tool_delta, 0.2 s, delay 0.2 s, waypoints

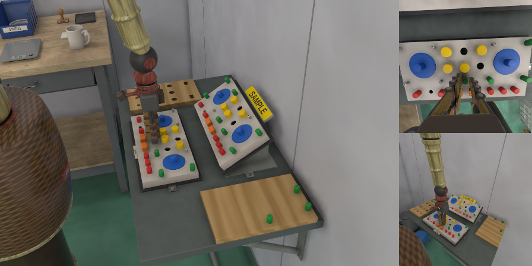R -184 788 1053, 0 100 0, 23 0 -97, 19. Base. Camera 848, -3 60 80, 100 4 0

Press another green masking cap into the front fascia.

R501500495500500501502 B500500500
